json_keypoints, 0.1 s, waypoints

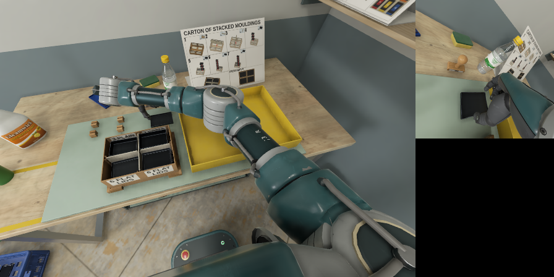R 649 78 82, 0 -12 -99, 83 -55 7, 38, tips 15 10 124, 15 83 126, 6 44 74, -10 40 66, -21 39 59. Base. Camera 124 -19 578, 54 -15 -83, -26 -97 0
{"arm": {"points": [648.9, 92.3, 201.3, 625.3, 94.0, 80.1, 673.5, 61.9, 84.2], "thumb": [15.3, 10.3, 124.5], "index": [15.0, 83.3, 125.6], "middle": [6.3, 43.6, 73.8], "ring": [-9.9, 40.1, 66.3], "little": [-21.0, 39.0, 59.3]}, "base": [0.0, 0.0, 0.000]}

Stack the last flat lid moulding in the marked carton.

{"arm": {"points": [648.6, 68.6, 202.8, 632.5, 88.0, 81.9, 664.8, 40.2, 83.8], "thumb": [14.5, 10.7, 124.4], "index": [14.2, 83.2, 125.6], "middle": [6.3, 43.6, 73.9], "ring": [-9.9, 39.3, 65.9], "little": [-21.6, 39.0, 59.4]}}
